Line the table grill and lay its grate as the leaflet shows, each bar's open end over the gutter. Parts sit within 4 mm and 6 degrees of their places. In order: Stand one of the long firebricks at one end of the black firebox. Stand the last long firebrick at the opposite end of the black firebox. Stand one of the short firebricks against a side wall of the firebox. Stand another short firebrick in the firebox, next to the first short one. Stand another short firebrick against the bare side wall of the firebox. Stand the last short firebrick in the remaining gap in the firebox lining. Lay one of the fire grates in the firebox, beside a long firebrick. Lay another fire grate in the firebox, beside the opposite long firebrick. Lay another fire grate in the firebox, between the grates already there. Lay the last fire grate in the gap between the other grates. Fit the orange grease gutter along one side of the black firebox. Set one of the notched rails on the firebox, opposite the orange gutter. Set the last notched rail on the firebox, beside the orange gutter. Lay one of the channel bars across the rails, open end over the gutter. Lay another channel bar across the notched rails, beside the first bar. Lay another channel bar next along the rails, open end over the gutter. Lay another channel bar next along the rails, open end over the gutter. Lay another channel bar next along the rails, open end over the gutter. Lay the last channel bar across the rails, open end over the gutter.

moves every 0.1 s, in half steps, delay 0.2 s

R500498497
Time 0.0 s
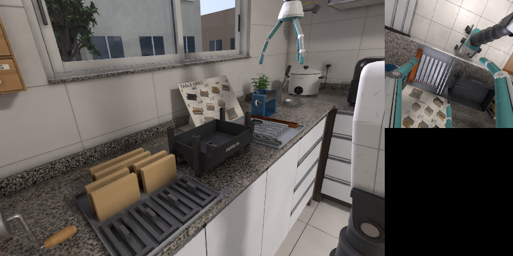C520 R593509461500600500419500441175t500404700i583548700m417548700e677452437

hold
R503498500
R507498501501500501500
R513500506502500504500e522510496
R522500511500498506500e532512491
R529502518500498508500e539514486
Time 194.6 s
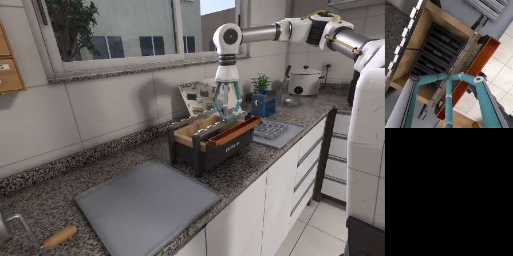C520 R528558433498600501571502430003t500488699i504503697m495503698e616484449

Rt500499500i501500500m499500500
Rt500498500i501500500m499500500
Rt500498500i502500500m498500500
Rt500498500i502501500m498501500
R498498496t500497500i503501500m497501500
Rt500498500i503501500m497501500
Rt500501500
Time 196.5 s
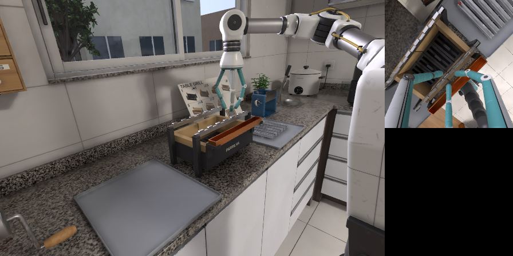C520 R534547442498600501584502446035t500476700i521512699m479512700e623483449

R548504564501448499500
R548508564500448500500
R546510565500448500500
R546512565500448500500
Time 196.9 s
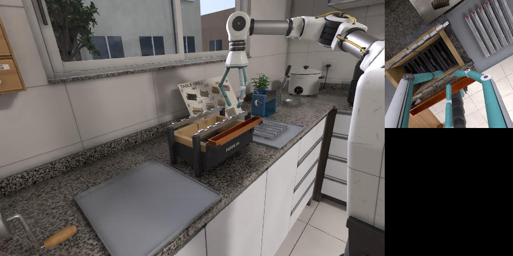C520 R541548452499600500596501471035t500476700i521512699m479512700e630486450

R546514565501448499500
R545514564501448499500
R545514564501448499500
R546514562501448499500
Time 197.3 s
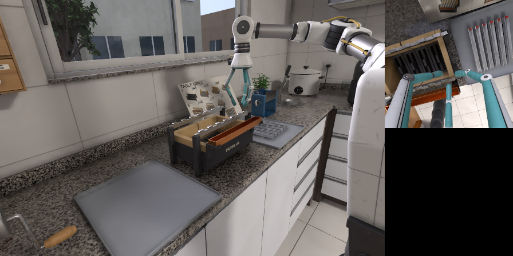C520 R549550463499600499600501499035t500476700i521512699m479512700e636490451

R548514564501448499500
R546516562501446499500
R545518564501448499500e528516498
R545522561500448500500
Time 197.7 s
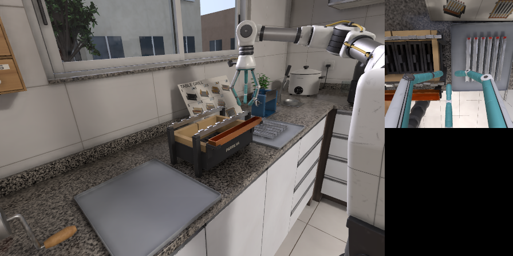C520 R556553473499600499597501526035t500476700i521512699m479512700e641493451

R543528560500448500500
R543536560501448501500
R543554560503450500500
R543574560503456500500
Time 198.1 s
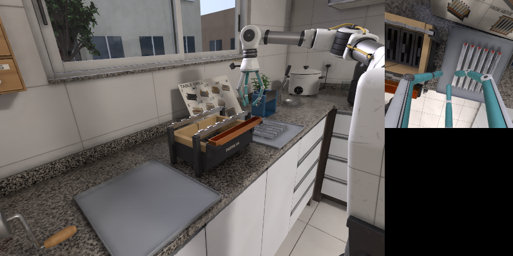C520 R563557484500600499584501554035t500476700i521512699m479512700e645497451

R534600546501470499500
R522618530
R512622513
R506610502e506540505
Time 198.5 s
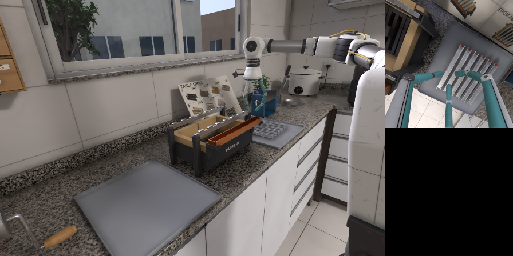C520 R569568492500600500573500569035t500476700i521512699m479512700e648501451

R503584497e507530501
R501556496e500516503
R500530497e503510500
R500514497e503510500
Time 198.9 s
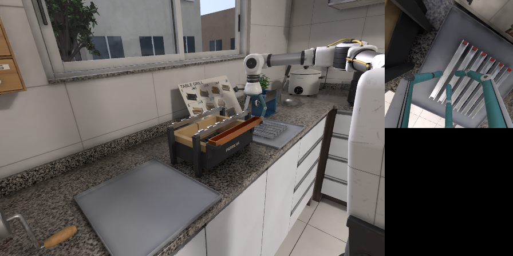C520 R570585493500600500571500570035t500476700i521512699m479512700e649508452

Re503510500
hold
hold
R498498496
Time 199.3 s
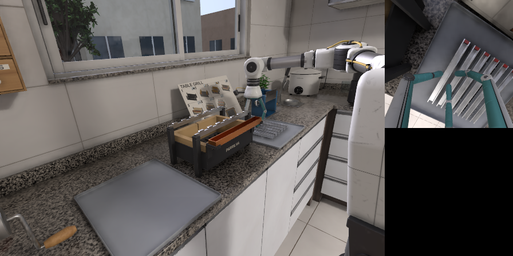C520 R570588493500600500571500570035t500476700i521512699m479512700e649509452

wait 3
R500502497
R500510497
R499518499
R499524499
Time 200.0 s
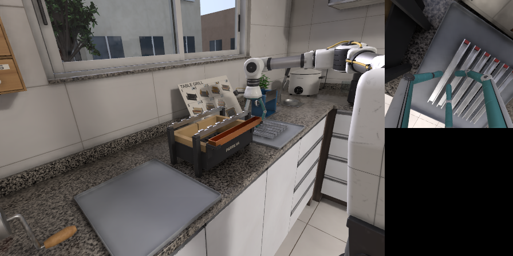C520 R570588493500600500572500570035t500476700i521512699m479512700e649509452

R497524497
R498520496
R497514495
R497508492t500503500i498499500m503498500
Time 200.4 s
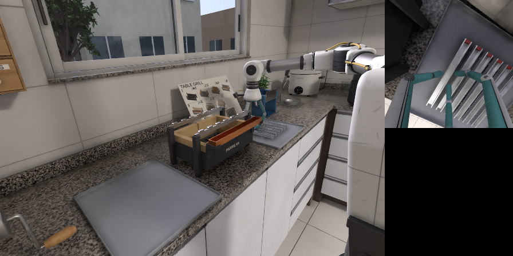C520 R570592493500600500571500570035t500476700i521512699m479512700e648511452

R495508493t500505500i496497500m505497500
R497510495t500505500
Rt500505500i496497500m505497500
Rt500501500i496497500m500500499
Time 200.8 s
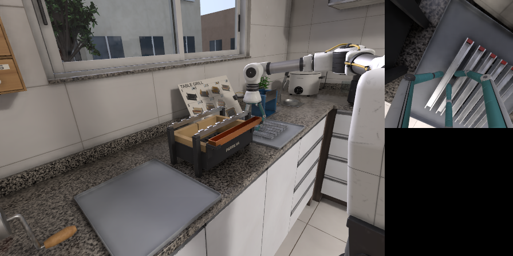C520 R569594493500600500572500570029t500479700i518511700m482510700e648512453

Rt500505498i495497498m505496498
Rt500511496i489492495m512491495
Rt500518494i483488492m520487492
Rt500518494i485488494m517487493
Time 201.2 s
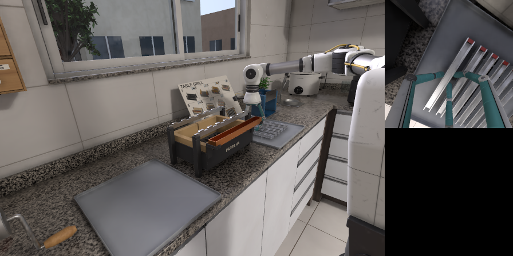C520 R569595493500600500572500570025t500480700i515510700m484510699e648512453

R500494497t500519493i492488496m509488495
R500486497t500517494i496488497m503487497
R500470497i497487497m502486497
R498446496i490490495m510489495
